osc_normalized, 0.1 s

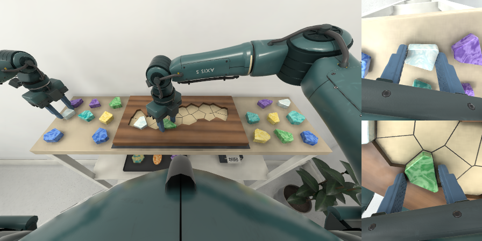R 413 49 39, 0 0 -100, 76 -65 0, 48. L 489 480 26, 0 0 -100, 95 -31 0, 43. Base. Head 0 50. Camera 106 0 422, 64 0 -77, 0 -100 0

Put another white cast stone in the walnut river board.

[0.000, 0.000, 0.000, 0.000, 0.000, 0.000, 0.24, 0.000, 0.000, 0.000, 0.000, 0.000, 0.000, 0.40, 0.000, 0.000, 0.000, 0.000, 0.000]
